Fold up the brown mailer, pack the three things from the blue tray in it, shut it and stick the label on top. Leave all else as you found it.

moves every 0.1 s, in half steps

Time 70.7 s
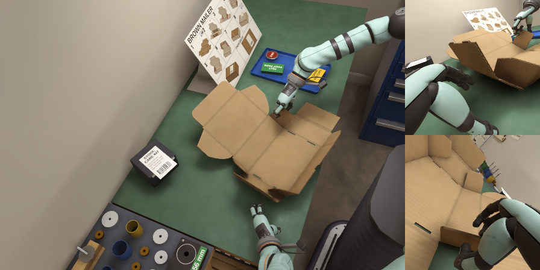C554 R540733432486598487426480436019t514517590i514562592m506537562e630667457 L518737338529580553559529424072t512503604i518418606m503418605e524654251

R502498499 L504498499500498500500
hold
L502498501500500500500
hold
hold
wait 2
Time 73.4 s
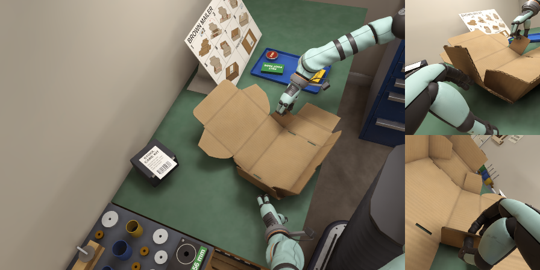C554 R542733431482598489426479436000t514527590i517540588m506538561e633668457 L524734345529580553559529425072t512503604i517418606m503418605e523655252

R529498471522500502500t502517491m500500497 L509490507
R527502470520502502500t503519490i502488493 L510490507
R523508471521504500500m500500497 L509492507i501500499
R523514471521502500500i503488492e469446500 L506492508
R521520469518500501500m500500498e490496497 L508492509
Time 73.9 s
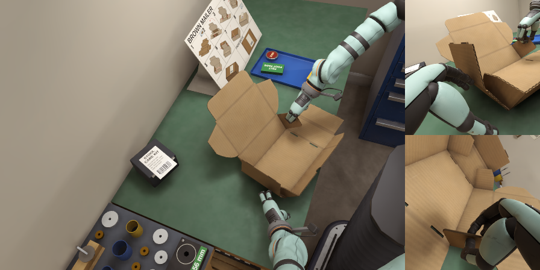C554 R549734424480597509426491434000t512528590i517540589m506539557e630653460 L526732347529580553559529425072t512503604i518419605m503418605e522654254

R518524466517502505500m500500498e516550496 L508492509
R515530471516504509500 L509492511
R511532476514502510500 L509492513i500500501
R506530485509502507500 L509492511
R503528497t506519489m500499500 L507492510
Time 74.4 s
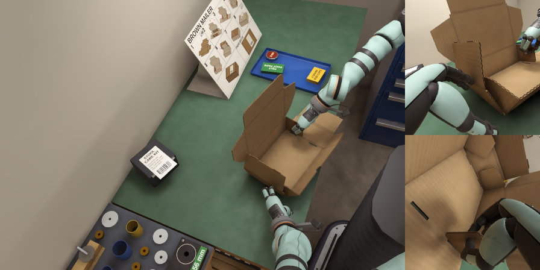C554 R552739417474594522425494434000t512528590i517539589m506540554e636667458 L528730349529580553559529425072t512503604i518418605m503418605e521653256

R501520502 L507494510
L507494510
R501508502 L506494508
hold
R501508504 Li501500500
hold
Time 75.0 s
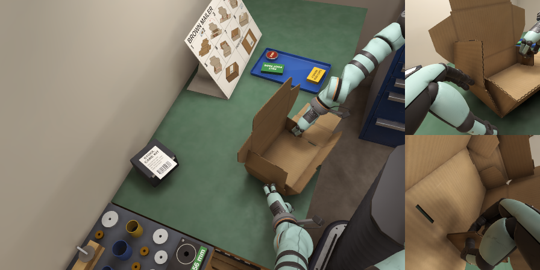C554 R552741417473594522425494434000t512528590i517539589m506541554e636669458 L529729351529579553559529425072t512503604i517419606m503418605e520653257

hold
R502510501498504499500 L511496505505502505500
R502510499498510501500 L521496512511502513500
L527496516516502517500
R502510499 L529496515518502518500
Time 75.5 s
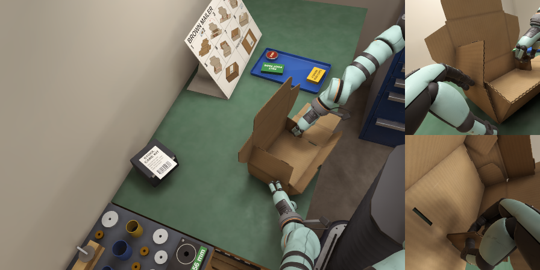C554 R552741416474594523423494437000t512528590i517539589m506541554e637671457 L533729353522577560555541427071t512503604i517421606m503418605e521657257

R502510501498502499500 L527496514517500515500i501499499
L527496516517498515500i502496499
L525496522517490515500
L524496524513476512500i503491499
L525498522512468508500i503493499
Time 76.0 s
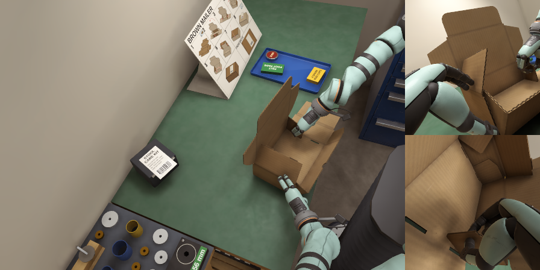C554 R552740416474594523422494438000t512527591i517539589m506541554e637672457 L538729357506570571556556439072t512503604i517419605m503418605e523669259

L524500519510468507500
L515500513507478506500
L507500506501490502500
Lt502499500i501501500
Li501502500
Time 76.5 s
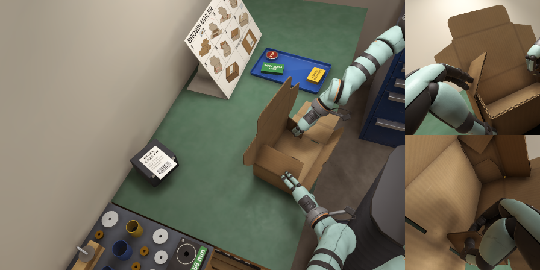C554 R552740416474594523422494438000t512527591i517539589m506541554e637672457 L541729360491567574563561452075t511504604i519415604m503418605e527679261

L501498502t503499501i500503501
L510498503500498500500i500503501
L520498504501494498500t504498501i500504501
L524498503499492498500
L524498503498492499500i500503501
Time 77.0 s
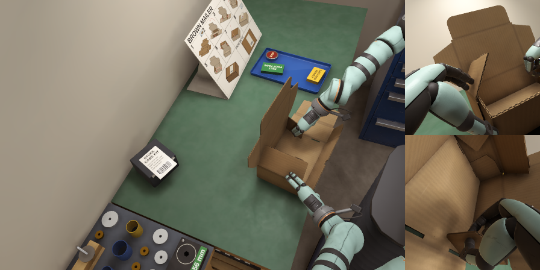C554 R552740416474594523422494438000t512527591i517539589m506541554e637672457 L544729360488567573566561455074t512504605i519417605m503418605e528682261

L512496510493496496500t504497500
L493494519486502492500
L481494524482504491500i499502500
L480494528480506490500i499502500
L480494528480506490500
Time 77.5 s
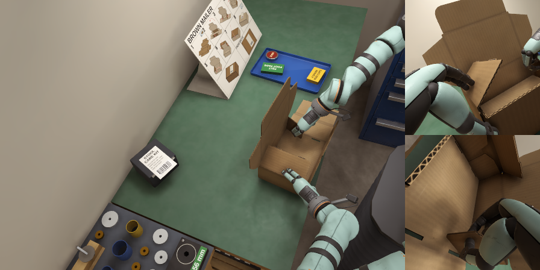C554 R552740416474594523422494438000t512527591i517539589m506541554e637672457 L542728364495577564568549446073t513505604i517420605m503418605e524677266

L480494528481506493500t504496501
L480494528481510495500t502496501
L480496526483510495500i501499500
L487498517488506497500t500496501
L493500509494504498500t500495501
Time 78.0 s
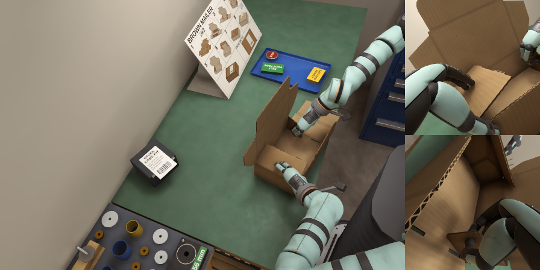C554 R552740416474594523422494438000t512527591i517539589m506541554e637672457 L538727368502585553566539436073t515504604i518420606m503417605e519668273

Lt499495501i500499500m500501501
hold
Lt499495501m501502501
L502504507491510495500t499495501
L507508510481522493500t498495501
L507512512474522489500
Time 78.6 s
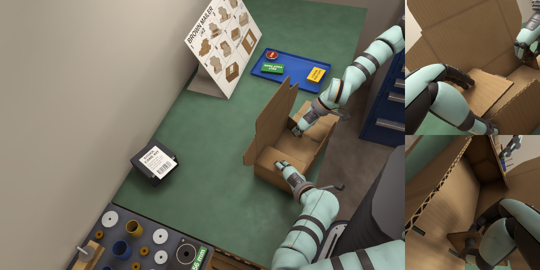C554 R552740416474594523422494438000t512527591i517539589m506541554e637671457 L538728369507588547561534429073t514502605i518419606m503415605e517664275

L506514510472518482500m500505501e481436553
L506516508472512475500m500506501e481408588
L503518505470502473500t500499500i500501500m499503501e491376628
L496518499469494477500t500496500i500504500e512370647
L491516493471490479500t500494501i500506501m499502500e532394636
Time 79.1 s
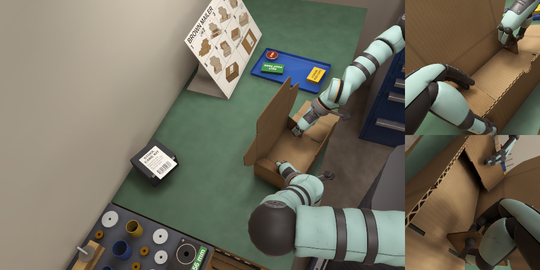C554 R552740416474594523422494438000t512527591i517539589m506541554e637672457 L540733370529593524560502420068t513499605i518420606m505417606e514638301

L491510489479502488500t500496501i500503501e528434583
L494504486488520497500t499498500i500501500e510472522
L498502485496530501500t499500499e498494491
L499502483499534504500t499499499m499503500
L498502487499534504500t499500500i500499500
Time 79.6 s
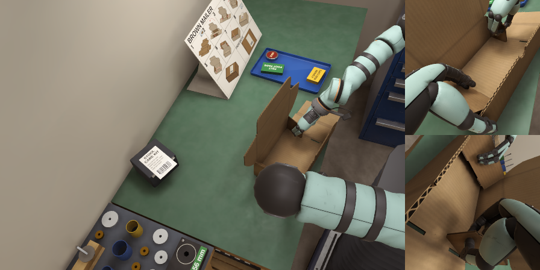C554 R552740416474594523422494438000t512527591i517539589m506541554e637671457 L539735366535593509545492411064t514497605i518423606m505416605e517630308

L496502493499534504500t499506499i500495499m499503500
L490502497500532506500
L485502502502530507500m499503500
L476504512503516505500m498502500
L469504522505500504500
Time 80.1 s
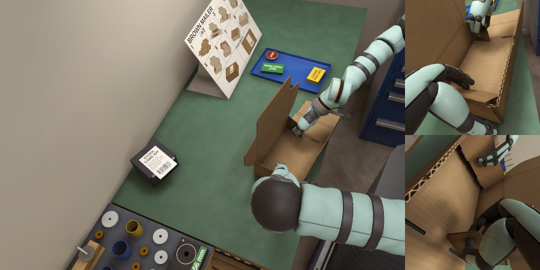C554 R552740416474594523422494438000t512527591i517539589m506541554e637671457 L536736367531595501520494402071t513502604i518419605m505419605e515633304

L470504525507486504500
L474506524509476505500
L483504516507480504500e505500520
Lm498501501
hold
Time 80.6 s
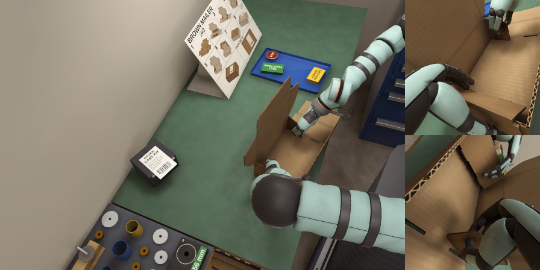C554 R552740416474594523422494438000t512527591i517539589m506541554e637671457 L530737372527596509532500405071t513503604i518418605m504419605e516635307

hold
L498500499499502502500t500494500i500506500m499500500
L498500501499508504500i500507500
L498502501499510504500t500494500i500507500
L498502501501510504500t500494500i500507500
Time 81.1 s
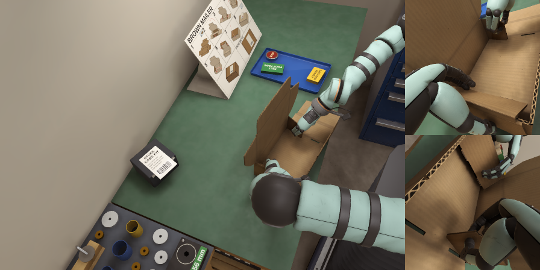C554 R552740416474594523422494438000t512527591i517539589m506541554e637671457 L530737372525596508527501404063t513497604i518425605m504419605e516635307

L498500501500510506500t500494500i500506500
L499500502500512506500t500494500i500506500
L499502502500512506500t500495500i500506500
L498502501500514508500t500500501i500505500
L495502503500516508500t500501500i500505500
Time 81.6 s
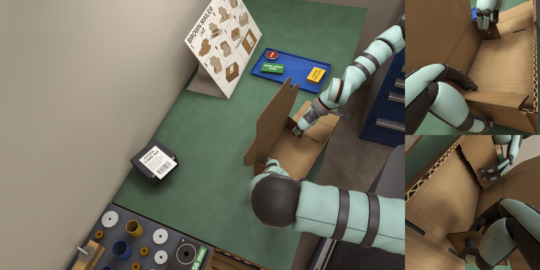C554 R552740416474594523422494438000t512527591i517539589m506541554e637671457 L529738373519598505515503401052t513491604i518434605m504419605e516636307

L495504503502516509500i500502500
L498504499502520513500t501488499i500506500m500504500
L499504498503526518500t502475496i499513498m500508500
L499504498503528519500t503467491i499519495m500512499
L501504498503530519500t502474492i499518495
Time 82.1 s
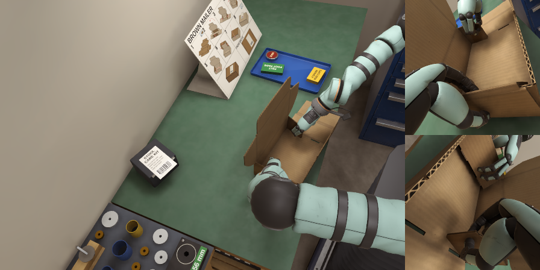C554 R552740416474594523422494438000t512527591i517539589m506541554e637671457 L528739373506600505493505400035t513481604i518439605m503426605e515637307

L502506501505532520500t502473491i499523493m500511499
L500506500505530520500t502474491i499523493m500509499
L500506500503530519500t501474491i500523493m500507499
L502506501503532519500t501474490i501524492m500506499
L501506502505532518500t500474490m500504499
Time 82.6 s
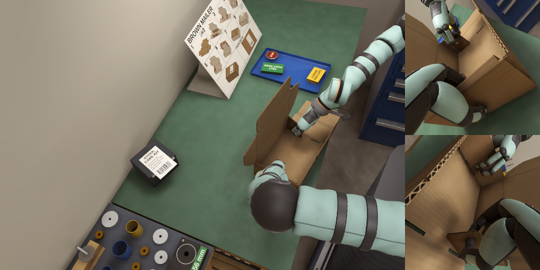C554 R552740416474594523422494438000t512527591i517539589m506541554e637671457 L527740372491599508466504406019t515474603i517447604m503438604e515639306

L501508502505530518500m500504499
L500510500505526518500t499474489i495517493
L502508501504520514500i495514494
L502506501507514512500
L501506502509510513500t501478490i500516493
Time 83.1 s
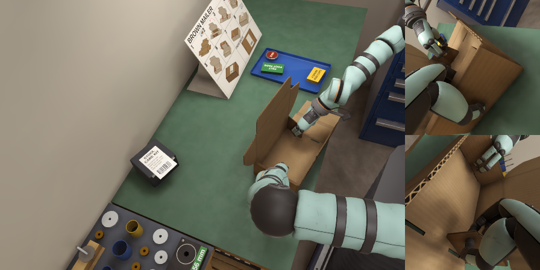C554 R552740416474594523422494438000t512527591i517539589m506541554e637671457 L527741372477596517444501417010t514470602i518451604m503443603e515640306

L501506502509506511500
L499506502508504509500
L501506498508502509500t498479491i495513494e501506504
L501506498509502507500
hold
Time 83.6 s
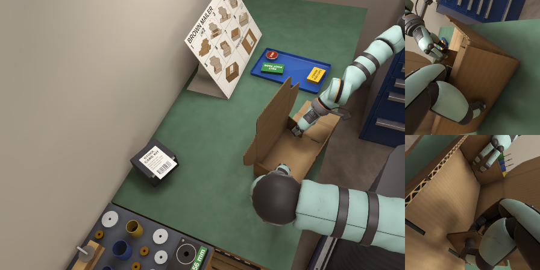C554 R552740416474594523422494438000t512527591i517539589m506541554e637671457 L526741372470592526441503419009t516469602i521453604m503443603e516638308

L500504500501502502500e499508498
L499502502i496515493e499506498
L499500502e499504498
hold
Lt500478491i499520492m500503500
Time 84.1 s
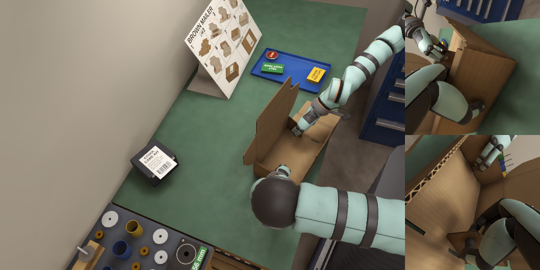C554 R552740416474594523422494438000t512527591i517539589m506541554e637672458 L526741372469591526441503420009t514468602i517451604m503443603e516638308

hold
hold
Lt501478490i500520490
L499502504
L499508504500498500500
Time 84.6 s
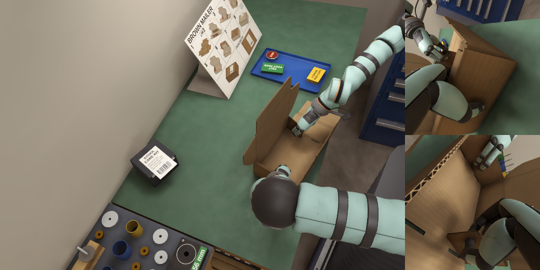C554 R552740416474594523422494438000t512527591i517539589m506541554e637672458 L526741372469591526441503420007t514468603i517453605m503446603e516638308

L499516504e499518498
L499522504499500502500e499526498
L498526501498500501500t503476488i499518492e499528502
L498530501e499528502
L497532503
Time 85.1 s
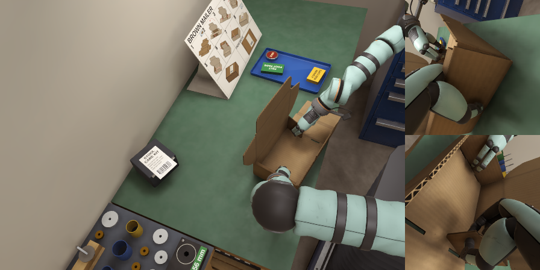C554 R552740416474594523422494438000t512527591i517539589m506541554e637671457 L527744372468591526441502419006t511468602i517453605m503446603e515641307

L498528501
hold
L496526501499500502500
hold
hold
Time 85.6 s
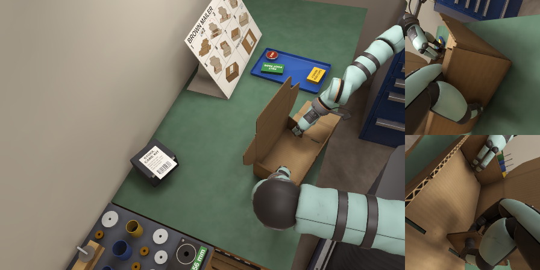C554 R552740416474594523422494438000t512527591i517539589m506541554e637671457 L527744372468591525442502419006t510468602i517453605m503446603e516641308

L497528503
L497530503t505478490i500516492
Lt505479490m500499500
L496530501t505479491i500515493
L496530501t505479491
Lt505480491i499514494
hold
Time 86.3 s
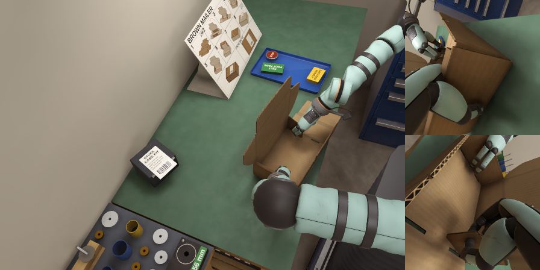C554 R552740417474594523422494438000t512527591i517539589m506541554e637671457 L527744372468592524442501419007t510469602i518454604m503445603e516641308

hold
L496532501
L496534501
hold
L496534501
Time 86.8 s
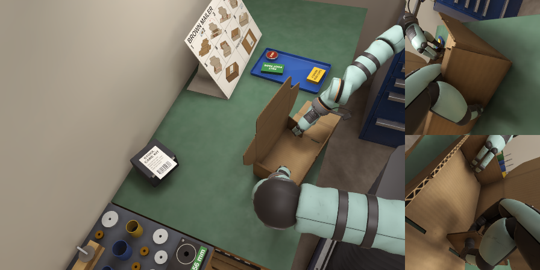C554 R552740417474594523422494438000t512527591i517539589m506541554e637671457 L527744372468592524442501418008t510470602i517454604m503445603e516641309

Lt505480492i500513494m500499500
hold
Li499512494
Li497511495
hold
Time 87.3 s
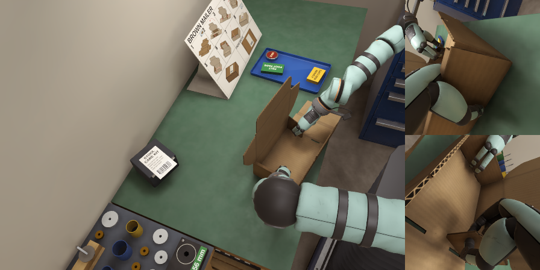C554 R552740417474594523422494438000t512527591i517539589m506541554e637671457 L527745372468592524442501418009t510471603i518455604m503444603e516641309

L494532498502502501500
Li500512495
hold
L494534498
hold
